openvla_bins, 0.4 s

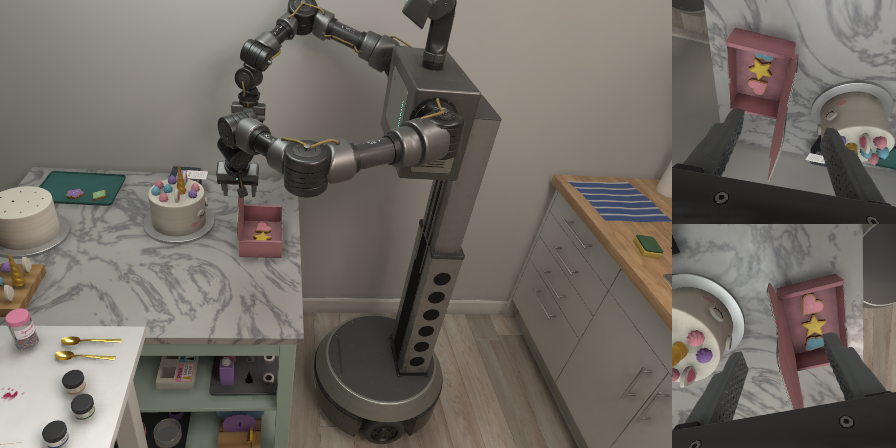R -303 -296 1729, -9 87 48, 99 4 12, 68. L -281 -94 1459, -12 46 88, -99 -4 -11, 69. Base. Camera 1953, 10 -80 -59

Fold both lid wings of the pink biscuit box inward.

128 129 127 128 128 128 159 128 128 127 128 128 128 160 128 128 125
